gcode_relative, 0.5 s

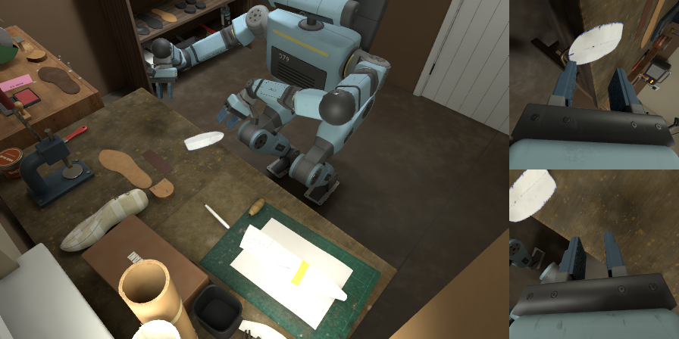R 612 -272 125, 38 35 -86, 67 -74 -1, 28. L 513 -41 68, 69 -28 -67, 62 -26 75, 46. Camera 1179 749 985, -47 -45 -76, -69 73 0

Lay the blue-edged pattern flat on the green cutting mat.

T1 G91 G1 X-0.2 Y-0.4 Z0.5
T2 G91 G1 X-0.3 Y0.0 Z-19.5 A-0.7 B-1.4 C-0.5 S45.8
